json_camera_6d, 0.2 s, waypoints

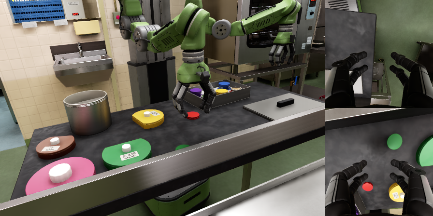R 98 3 658, 7 92 40, -96 18 -23, 54, tips 18 -35 147, 18 36 147, -18 35 147, -18 -35 147. L 606 -234 1081, 8 92 39, 89 -23 38, 54, tips 19 35 147, 18 -35 146, -18 -35 146, -18 36 147. Base. Camera 376, -7 -92 -39
{"right": {"position": [0.098, 0.003, 0.658], "rotation": [0.279, 0.362, -0.889, -0.958, 0.176, -0.228], "gripper": 0.054, "thumb": [0.018, -0.035, 0.147], "index": [0.018, 0.036, 0.147], "middle": [-0.018, 0.035, 0.147], "ring": [-0.018, -0.035, 0.147]}, "left": {"position": [0.606, -0.234, 1.081], "rotation": [-0.440, -0.317, 0.840, 0.895, -0.234, 0.381], "gripper": 0.054, "thumb": [0.019, 0.035, 0.147], "index": [0.018, -0.035, 0.146], "middle": [-0.018, -0.035, 0.146], "ring": [-0.018, 0.036, 0.147]}, "base": [0.000, 0.000, 0.000]}

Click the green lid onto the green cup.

{"right": {"position": [0.076, 0.024, 0.620], "rotation": [0.245, 0.361, -0.900, -0.967, 0.162, -0.198], "gripper": 0.054, "thumb": [0.019, -0.035, 0.147], "index": [0.018, 0.036, 0.147], "middle": [-0.018, 0.035, 0.147], "ring": [-0.018, -0.036, 0.147]}, "left": {"position": [0.607, -0.234, 1.081], "rotation": [-0.441, -0.319, 0.839, 0.894, -0.237, 0.380], "gripper": 0.054, "thumb": [0.019, 0.035, 0.147], "index": [0.018, -0.035, 0.146], "middle": [-0.018, -0.035, 0.146], "ring": [-0.018, 0.036, 0.147]}, "base": [-0.001, 0.000, 0.000]}
